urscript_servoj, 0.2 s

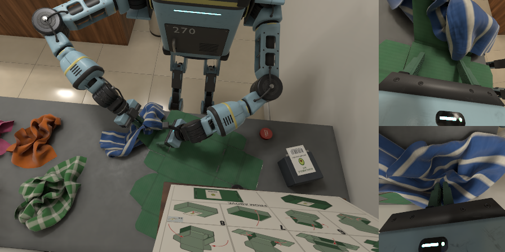R joints 104 57 -112 108 -76 32 -36, 467 -181 53, 18 61 -77, -96 29 1, 8. L joints 85 11 -87 70 105 -54 -60, 483 -100 20, -17 -66 -73, -97 25 0, 80. Torso joints 467. Base. Camera 858 29 896, -44 -2 -90, -10 99 3
servoj([1.8168, 1.0006, -1.9469, 1.8920, -1.3317, 0.5510, -0.6334]) # right
rq_move(237) # right
servoj([1.4761, 0.1880, -1.5118, 1.2172, 1.8300, -0.9343, -1.0423]) # left
rq_move(69) # left
set_torso([0.467])
set_base([0.000, 0.000, 0.0000])

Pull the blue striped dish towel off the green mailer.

servoj([1.8326, 0.9578, -1.9425, 1.8872, -1.3552, 0.5480, -0.5751]) # right
rq_move(235) # right
servoj([1.4698, 0.1794, -1.5254, 1.2006, 1.8174, -0.9336, -1.0440]) # left
set_base([0.000, 0.000, -0.0002])
